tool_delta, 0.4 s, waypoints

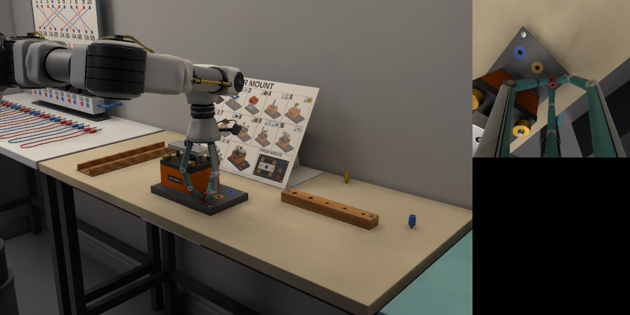R -81 498 1226, 1 100 -6, -47 -5 -88, 10, tips 0 -10 197, 11 7 198, -9 6 199. Base. Camera 532, 0 31 95, 100 1 0

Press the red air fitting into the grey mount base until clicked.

R501500499500500500490t500504499i494496498m506496498 B500500500
